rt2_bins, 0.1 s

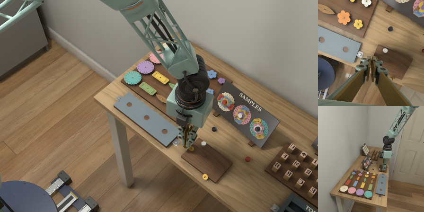R 624 -523 64, 1 -1 -100, 25 -97 1, 2. Base. Camera 75 -903 1185, 43 40 -81, 67 -74 -1

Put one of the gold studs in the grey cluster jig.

0 129 147 128 128 128 128 255 128 128 128
